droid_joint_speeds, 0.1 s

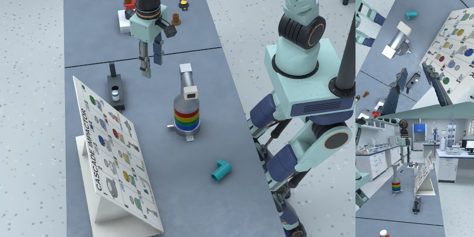R joints -34 16 -28 90 6 75 45, 496 90 1103, 2 -3 -100, 63 78 -1, 50. Torso joints 321. Base. Camera 552 1170 2068, -7 -66 -74, -99 15 -3

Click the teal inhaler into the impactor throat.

[0.60, 0.28, 0.25, -0.24, 0.10, -0.06, -2.08, 0.64, 0.000, 0.000, 0.000, 0.00]
